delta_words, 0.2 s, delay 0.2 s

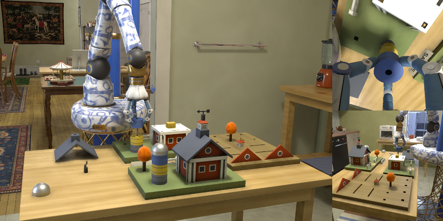R -112 353 1456, 0 100 0, 30 0 -95, 43, tips 0 -29 145, 27 16 145, -25 15 146. Base. Camera 488, 0 21 98, 100 -2 0

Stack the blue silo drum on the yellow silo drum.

R left 1 down 39 tipaway 0 close 15t500532482i462475472m539478472 B500500500
